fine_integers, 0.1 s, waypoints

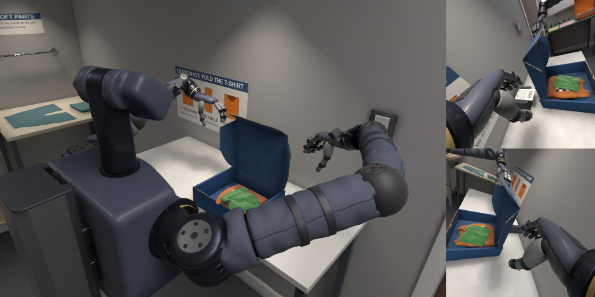R 634 -164 1090, -5 38 -92, 51 81 30, 68, tips 15 5 125, 21 89 126, 4 89 125, -13 89 122, -26 87 110. L 656 309 1089, -8 -38 -92, -46 83 -30, 68, tips 14 -5 124, 21 -88 125, 4 -88 125, -13 -89 122, -27 -88 110. Base. Camera -213 -516 1549, 67 59 -44, 67 -75 1
63447,-16419,108965,-7668,-28390,-5355,6850,1500,526,12479,2108,8887,12553,371,8864,12525,-1264,8898,12183,-2650,8741,10963,65587,30912,108939,6815,-28477,5323,6844,1448,-495,12435,2139,-8830,12505,415,-8848,12498,-1276,-8904,12179,-2681,-8793,10950,0,0,0

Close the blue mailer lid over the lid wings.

66319,-14018,109936,-7745,-28379,-5345,6886,1505,570,12475,2105,8908,12551,375,8806,12529,-1261,8918,12182,-2759,9014,10926,68101,28180,109952,7401,-28174,5159,6822,1450,-464,12433,2136,-8849,12504,417,-8867,12500,-1201,-8906,12178,-2770,-9150,10814,-1,0,11
